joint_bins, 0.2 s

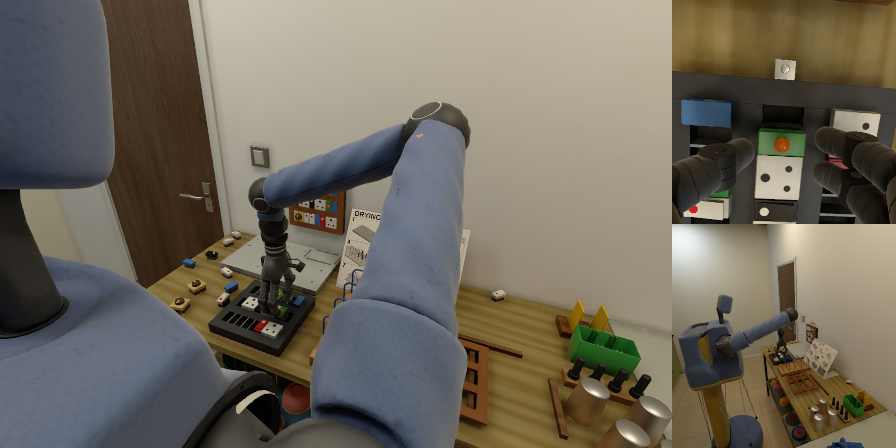R joints 111 0 -114 105 -64 17 11, 618 171 82, -4 -5 -100, -100 -3 4, 48, tips 0 -36 176, 15 34 178, -15 35 178. Torso joints 691. Base. Camera -19 -268 738, 82 34 -45, 39 -92 2

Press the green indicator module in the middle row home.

125 135 136 141 130 131 136 88 128 128 128 128 127 128 128 128 128 128 128 128 128
